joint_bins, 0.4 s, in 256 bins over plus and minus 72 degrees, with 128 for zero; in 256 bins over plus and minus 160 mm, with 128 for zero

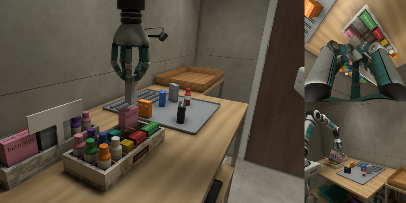R joints -12 35 84 0 61 -60, 654 128 216, -1 -1 -100, 30 95 -1, 23, tips 0 -22 147, 18 -6 146, 9 15 146, -10 16 146, -20 -6 146. Torso joints 721. Base. Camera 377 707 354, 32 -89 -32, -94 -35 5

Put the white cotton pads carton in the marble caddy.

115 142 104 128 137 132 12 128 128 128 128 128 128 128 128 128 127 129 128 128 128 128 128 128 128 128
